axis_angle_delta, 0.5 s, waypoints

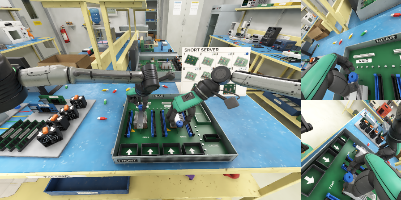R 460 -115 82, 0 0 -100, -5 100 0, 31, tips 15 23 125, 24 69 125, 7 70 126, -10 40 66, -21 39 59. L 561 45 83, 0 0 -100, -84 -54 0, 30, tips 15 -24 125, 24 -70 126, 6 -69 125, -10 -41 65, -22 -40 58. Base. Camera 159 0 432, 79 0 -61, 0 -100 0

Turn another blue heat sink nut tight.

right position: 0.0 -0.2 -0.2; rotation: 0.02 -0.01 1.00 28.0; gripper: 3.1; thumb: 0.0 0.1 -0.1; middle: 0.0 0.0 0.0; ring: 0.0 0.0 -0.1; little: 0.0 0.0 0.0
left position: 0.0 0.0 -0.1; rotation: 0.00 0.01 1.00 28.0; gripper: 3.0; thumb: 0.0 0.0 0.0; index: 0.0 0.0 0.0; middle: 0.0 0.0 0.0; ring: 0.0 0.0 0.1; little: 0.1 0.1 0.2
base: 0.0 0.0 0.0
